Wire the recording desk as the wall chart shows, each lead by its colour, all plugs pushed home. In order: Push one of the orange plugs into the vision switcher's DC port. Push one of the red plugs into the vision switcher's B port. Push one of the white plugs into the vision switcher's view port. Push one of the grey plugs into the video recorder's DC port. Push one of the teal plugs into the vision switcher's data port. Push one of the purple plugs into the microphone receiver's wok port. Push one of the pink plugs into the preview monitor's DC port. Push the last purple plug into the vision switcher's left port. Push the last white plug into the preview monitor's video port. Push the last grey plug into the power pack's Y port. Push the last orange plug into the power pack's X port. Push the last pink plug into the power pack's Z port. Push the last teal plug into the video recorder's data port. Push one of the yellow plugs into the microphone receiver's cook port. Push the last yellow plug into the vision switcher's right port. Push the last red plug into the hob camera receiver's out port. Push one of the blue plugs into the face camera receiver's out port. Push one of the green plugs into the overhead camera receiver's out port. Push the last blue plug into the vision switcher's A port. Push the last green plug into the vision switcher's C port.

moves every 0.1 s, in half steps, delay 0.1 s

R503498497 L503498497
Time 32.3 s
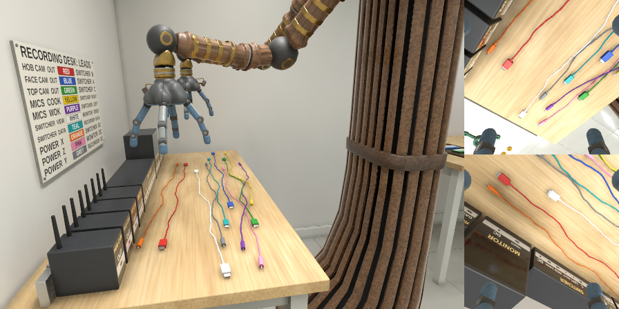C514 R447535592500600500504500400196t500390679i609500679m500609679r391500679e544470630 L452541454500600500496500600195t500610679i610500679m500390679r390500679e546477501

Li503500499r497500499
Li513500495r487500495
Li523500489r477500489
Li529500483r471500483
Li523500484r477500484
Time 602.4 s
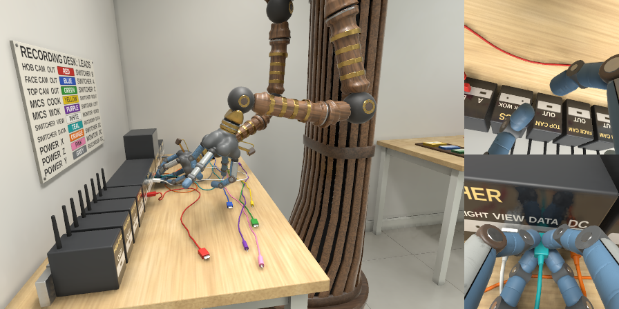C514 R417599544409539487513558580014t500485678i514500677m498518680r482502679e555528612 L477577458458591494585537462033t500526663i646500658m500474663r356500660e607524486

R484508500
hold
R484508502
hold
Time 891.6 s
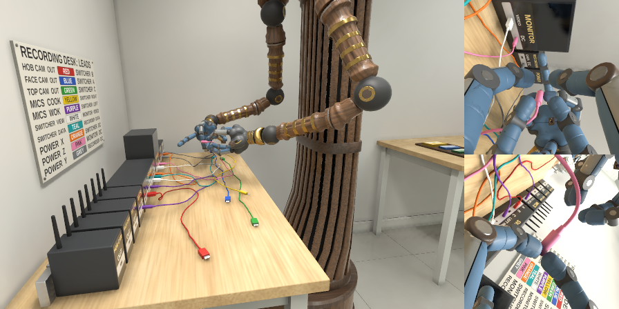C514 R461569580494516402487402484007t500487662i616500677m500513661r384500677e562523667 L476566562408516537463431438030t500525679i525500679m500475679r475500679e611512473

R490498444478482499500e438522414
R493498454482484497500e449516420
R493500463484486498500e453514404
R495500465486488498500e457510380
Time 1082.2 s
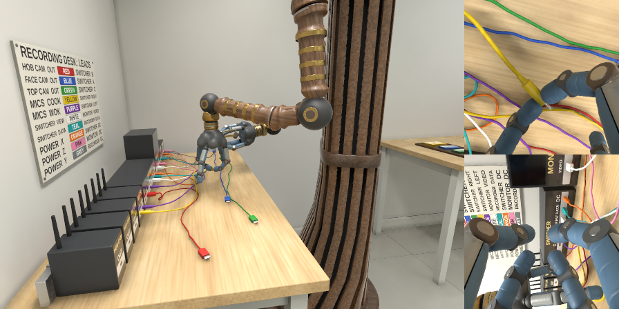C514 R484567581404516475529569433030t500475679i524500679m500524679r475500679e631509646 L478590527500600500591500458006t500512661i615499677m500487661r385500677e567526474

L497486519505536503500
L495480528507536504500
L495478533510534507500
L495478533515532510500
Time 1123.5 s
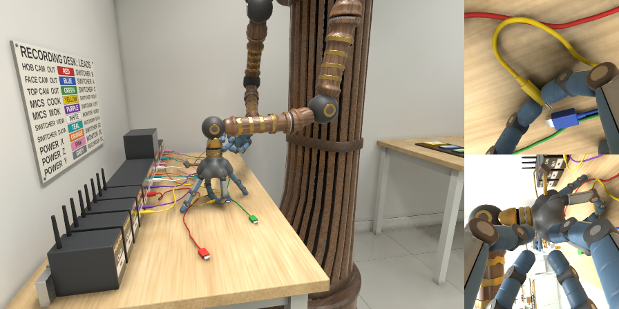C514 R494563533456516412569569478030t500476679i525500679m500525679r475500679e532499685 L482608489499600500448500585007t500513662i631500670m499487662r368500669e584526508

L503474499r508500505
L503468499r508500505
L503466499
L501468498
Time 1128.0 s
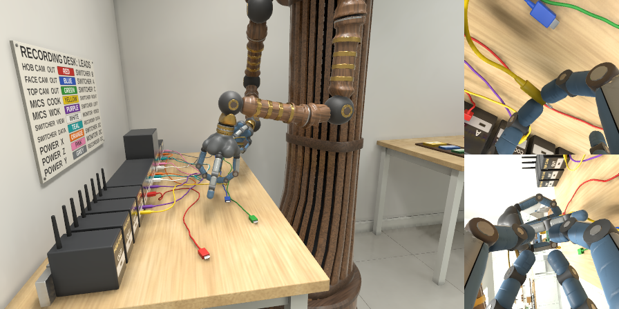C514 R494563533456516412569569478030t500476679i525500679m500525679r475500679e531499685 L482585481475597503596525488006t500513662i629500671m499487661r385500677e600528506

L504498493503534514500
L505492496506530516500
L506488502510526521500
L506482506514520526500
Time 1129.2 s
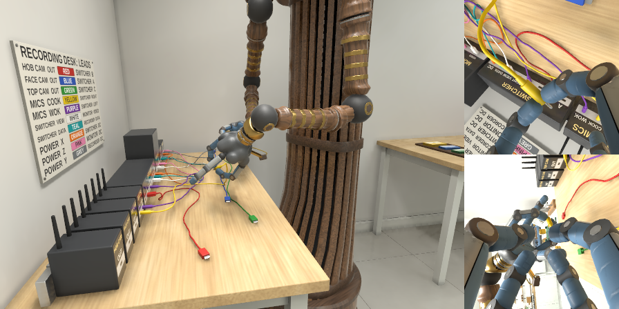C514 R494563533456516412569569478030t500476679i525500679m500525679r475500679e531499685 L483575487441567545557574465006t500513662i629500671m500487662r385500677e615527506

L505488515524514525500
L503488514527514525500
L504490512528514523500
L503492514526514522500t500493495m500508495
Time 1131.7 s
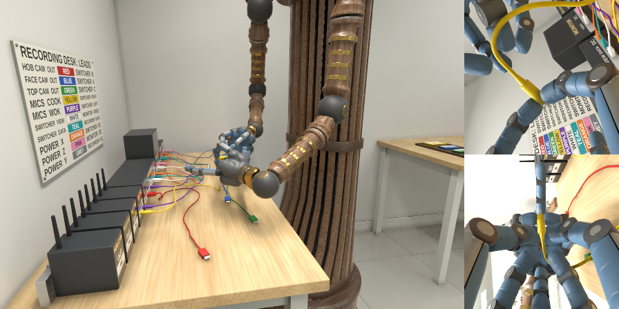C514 R494566511455516412569569477030t500476679i525500679m500525679r475500679e538512667 L483569498445493583508599513005t500512662i629500671m500487662r385500677e591527502

Lt500494496m500509494
hold
hold
Rm500499500
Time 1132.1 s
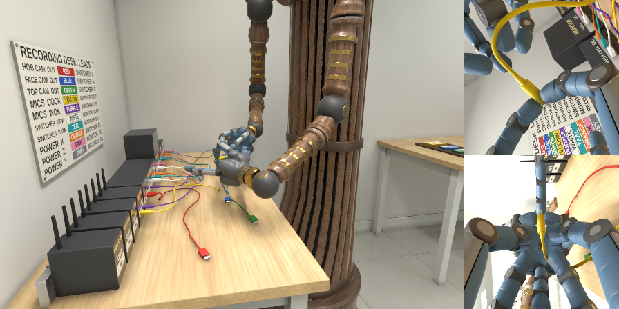C514 R494566511455516412569569477030t500476679i525500679m500525679r475500679e538512667 L483569498445493583508599513005t500512662i629500671m500487662r385500677e591527502

hold
hold
hold
hold
Rm500500499
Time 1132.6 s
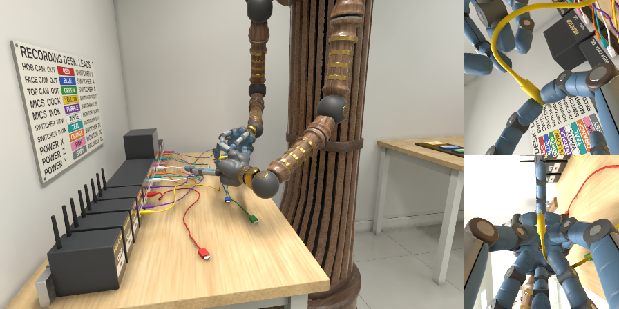C514 R494566511455516412569569477029t500476679i525500679m500524679r475500679e538512667 L483569498445493583508599513005t500512662i629500671m500487662r385500677e591527502

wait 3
Rm499501500
Rm499501501
hold
hold
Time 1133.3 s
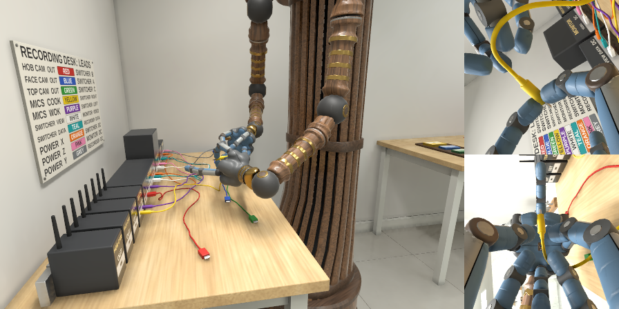C514 R494566511455516412569569477030t500476679i525500679m500525679r475500679e538512667 L483569498445493583508599513005t500512662i629500671m500487662r385500677e591527502

hold
hold
Rm501500500
hold
hold
hold
hold
hold
Rm500499500
hold
hold
hold
hold
hold
Rm499500499
hold
hold
Rm500501500
hold
Rm500501501
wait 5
Rm501499500
hold
hold
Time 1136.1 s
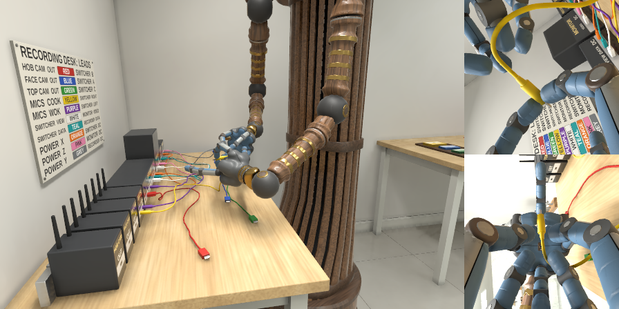C514 R494566511455516412569569477030t500475679i525500679m500525679r475500679e538512667 L483569498445493583508599513005t500512662i629500671m500487662r385500677e591527502

hold
hold
hold
Lt500495496m499509493
hold
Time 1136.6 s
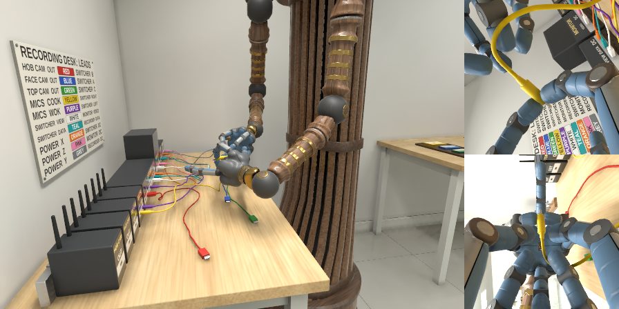C514 R494566511455516412569569477030t500476679i525500679m500525679r475500679e538512667 L483569498445493583508599513005t500512662i629500671m500487662r385500677e591527502

Rm499500500
hold
hold
R497502491499500502500
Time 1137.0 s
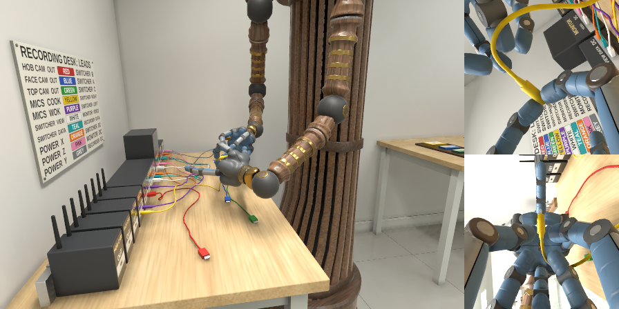C514 R494566511455516412569569477029t500476679i525500679m500524679r475500679e538512667 L483569498445493583508599513005t500513662i629500671m499488661r385500677e591527502

R490504479498500503500
R487504472498500503500
R488504471498500503500m501501500
R489502474
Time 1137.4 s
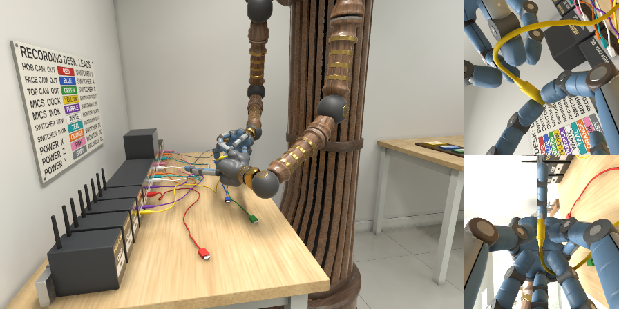C514 R492567507455513412567570476030t500476679i525500679m500524679r475500679e536514664 L483569498445493583508599513005t500513662i629500671m499488661r385500677e591527502

R489502476
R490502479
R491502480 Lm501508495
R495502490
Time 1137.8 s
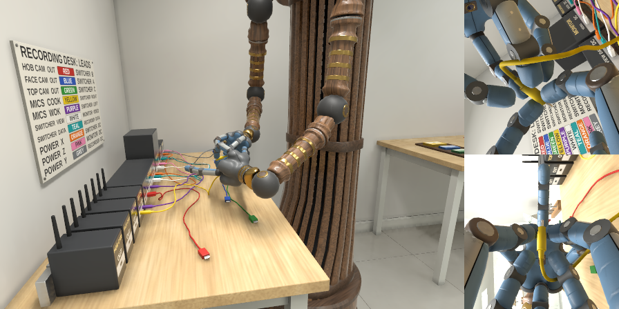C514 R489568501455513412567570476030t500475679i525500679m500525679r475500679e535517659 L483569498445493583508599513005t500513662i629500671m499488661r385500677e591527502

Rm500499500
R502498501
Rt500503500i497500500m499497500r502500500
Rt500505500i495500500m499495500r505500500
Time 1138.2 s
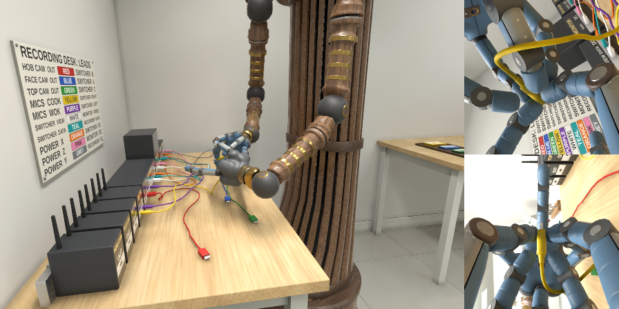C514 R489568501455513412567570476030t500476679i525500679m501525679r475500679e535518657 L483569498445493583508599513006t500513662i629500671m499487662r385500677e591527502

Rt500505500i495500500m500495500
Rt500505500i494500500m500494500r505500500
Rt500505500i494500500m500494500r505500500
Rt500505500i493500499m500494500r505500500
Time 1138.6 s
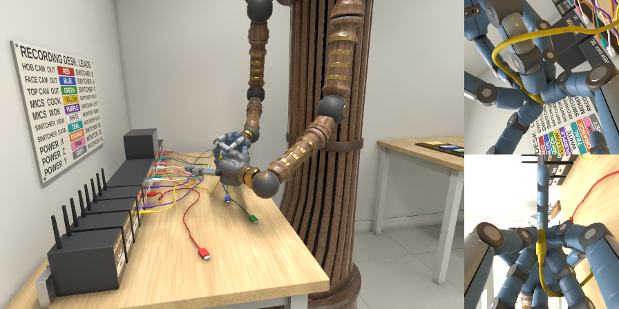C514 R489568501455513412567570476016t500483679i520500680m500518679r481500679e535517657 L483569497445493583508599513005t500512662i629500671m499487662r385500677e591527502

Rt500505500i492500499m500494500r505500500
Rt500506499i491500498m500498499r501500499
Rt500501500i490501498
Rt500500499i489501497
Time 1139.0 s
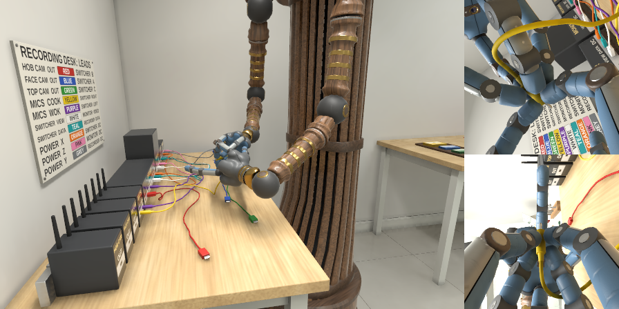C514 R489568501455513412567570476010t500486680i517500682m500516680r482499680e536517657 L484569497445493583508599513005t500512662i629500671m499487662r385500677e591527502

Ri489500497
Ri487500499 Lm500509493
Ri487500498
Rt500502499i488501495m500496498r504501498
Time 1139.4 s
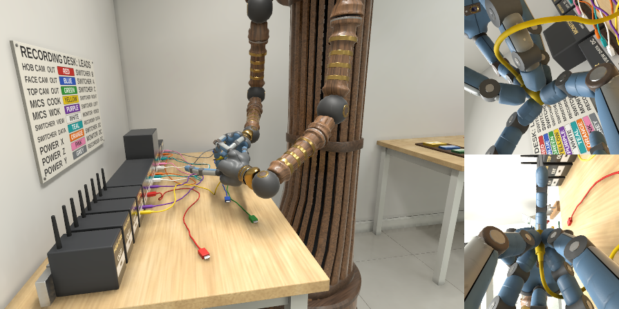C514 R489568501455513412567570476011t500486679i512499684m500516680r481499679e536517658 L484569497445493583508599513005t500512661i629500671m500487662r385500677e591527502

Rt500506497i486501489m500490495r510501495
Rt500510495i481501486m500485492r516501492
Rt500510495i478501485m500484491r517501491
Rt500509495i478500486
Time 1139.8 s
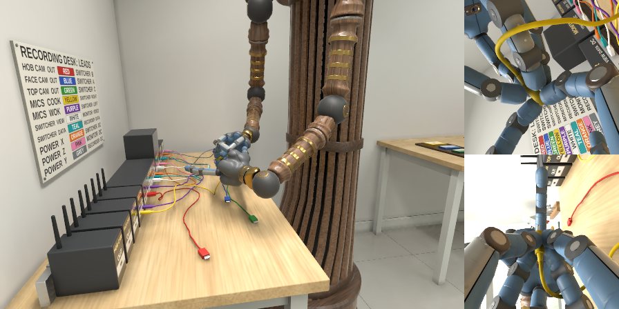C514 R488568501454513412567570476006t500488678i512500682m501514678r483499679e536517657 L484568497445493583508599513005t500511661i629500671m500487662r385500677e591527502

Lt500496498
Lm499510493
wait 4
Lt500498499m500506496
Lt500501500m500501500
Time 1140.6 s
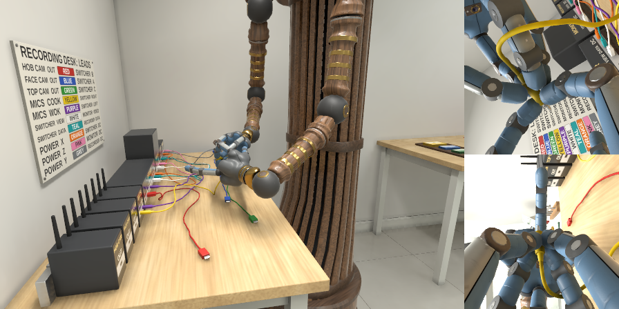C514 R488568501454513412567570476006t500488678i511500682m501514678r483499679e536517657 L484568497445493583508599513005t500511661i629500671m500486662r385500677e591527502

Lm500499500
Lt500502500m500499499
Lt500503501m500498500
Lt500504501m500498500
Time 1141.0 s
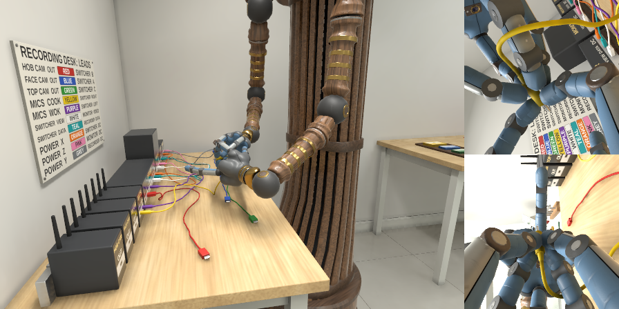C514 R488568501454513412567570476006t500488678i511500682m502514678r483499679e536517657 L484568497445493583508599513008t500511659i629500671m500484662r385500677e591527502

Lt500512503i507500495m500493501r487500494
Lt500514504i511500491m500492500r480500489
Lt500516506m500494501r480500488
Lt500511506i509500493m500498501r485500489
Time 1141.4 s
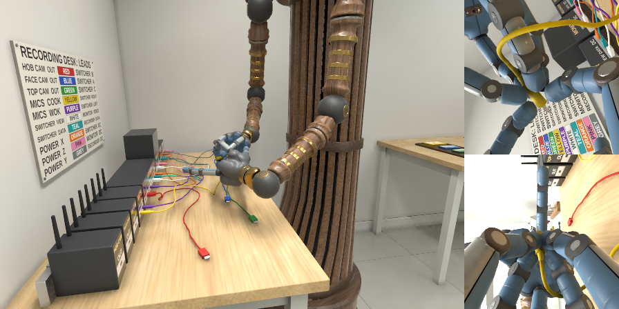C514 R489568501455513412567570476006t500488678i510499681m502513678r483499678e536517657 L484569497445493583508599513025t500522661i635500667m500477662r370500670e591527502

Rt500506497i485501492m498490495r511501495 Lt500500501i508500493r488500491
Lt500496499i508500493m500501500r491500493
L507500493t500499499i508500493m500497500
Ri485501491m499489494r512501494 L516500479i507500494
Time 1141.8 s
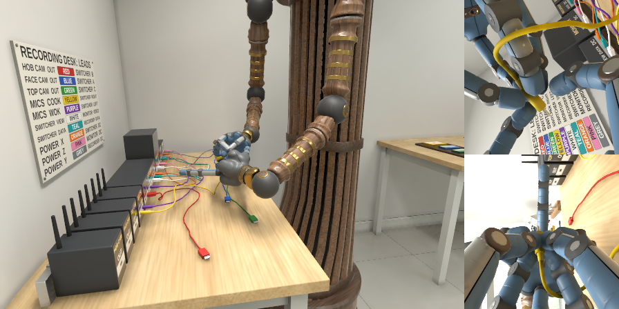C514 R489568501455513412567570476007t500488678i509499681m501514679r482499679e535518657 L484569497445493583508599513029t500525663i640500663m500476663r355500658e591527502

R495500497501502506500 L527500462498500499500i505500496
R481502492502508511500 L538502446495498497500i503500497m500499500
R468506487504516517500 L545500434488496490500
R458510484507522522500 L550498427479492481500
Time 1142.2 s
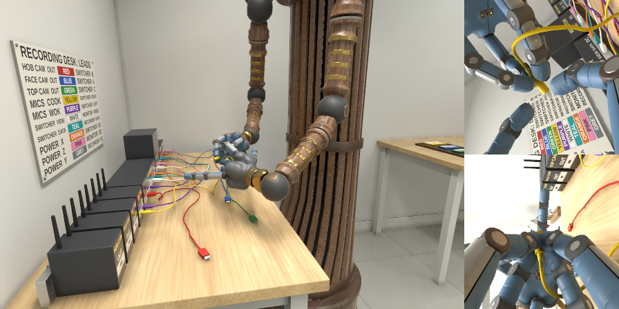C514 R484569499449511415560576473006t500488678i509499681m501514679r482499679e537519653 L491569486443499582512599509033t500527663i645500658m500474663r354500658e592527501

R454512487512524522500 L550496430474490478500
R453518491514526519500 L547496435475488476500
R454524497518528516500 L539498440478484476500
R454528501520528513500 L533502445478482476500
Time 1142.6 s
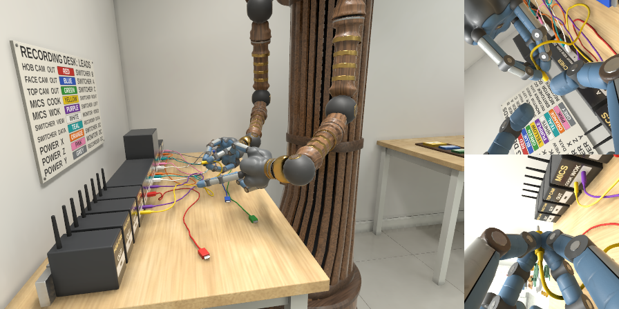C514 R473573497432510427542586472006t500488678i509499681m501514679r482499679e543523641 L501570471438525574529595493033t500527663i646500657m500474663r354500658e601527502

R453530506522528510500t500507496i483501490m499488493r513501493 L528504449480480475500
R453532510524526506500t500506497i485501492m499489494r512501494 L523506453482478476500
R453534517527524503500 L518508457482476476500
R453534522531522501500 L514512459483476475500e536498507
